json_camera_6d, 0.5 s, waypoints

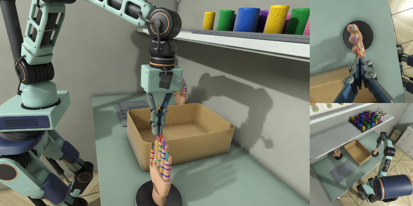R 8 74 524, -6 92 39, -94 8 -32, 1. Base. Camera 531, 6 -92 -39
{"arm": {"position": [0.008, 0.074, 0.524], "rotation": [0.330, 0.382, -0.863, -0.942, 0.079, -0.325], "gripper": 0.001}, "base": [0.000, 0.000, 0.000]}

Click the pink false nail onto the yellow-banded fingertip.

{"arm": {"position": [0.007, 0.084, 0.529], "rotation": [0.330, 0.383, -0.863, -0.942, 0.080, -0.325], "gripper": 0.000}, "base": [0.000, 0.000, 0.000]}
